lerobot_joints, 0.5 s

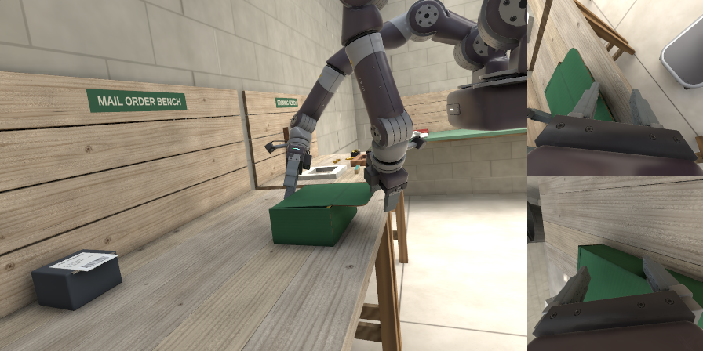R joints -8 54 38 49 -122 -44 -57, 559 13 112, 9 61 -79, 35 -76 -54, 94. L joints -5 27 62 104 -55 -46 91, 307 36 90, 19 -61 -77, -51 61 -61, 55. Torso joints 862. Base. Camera 213 885 301, 43 -89 -15, -90 -41 -13
{"right_j1.pos": -7.9, "right_j2.pos": 53.9, "right_j3.pos": 38.0, "right_j4.pos": 49.3, "right_j5.pos": -121.6, "right_j6.pos": -43.7, "right_j7.pos": -56.9, "right_grip.pos": 100, "left_j1.pos": -4.7, "left_j2.pos": 27.3, "left_j3.pos": 61.9, "left_j4.pos": 104.0, "left_j5.pos": -55.4, "left_j6.pos": -46.1, "left_j7.pos": 90.8, "left_grip.pos": 59, "t1.pos": 861.8, "forward.pos": 0.0, "left.pos": 0.0, "turn_left.pos": 0.0}

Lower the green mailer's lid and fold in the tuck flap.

{"right_j1.pos": -7.9, "right_j2.pos": 54.0, "right_j3.pos": 38.0, "right_j4.pos": 49.3, "right_j5.pos": -121.8, "right_j6.pos": -44.0, "right_j7.pos": -57.2, "right_grip.pos": 100, "left_j1.pos": -5.2, "left_j2.pos": 36.4, "left_j3.pos": 58.9, "left_j4.pos": 94.9, "left_j5.pos": -57.9, "left_j6.pos": -44.5, "left_j7.pos": 93.5, "left_grip.pos": 59, "t1.pos": 861.7, "forward.pos": 0.0, "left.pos": -0.1, "turn_left.pos": 0.0}
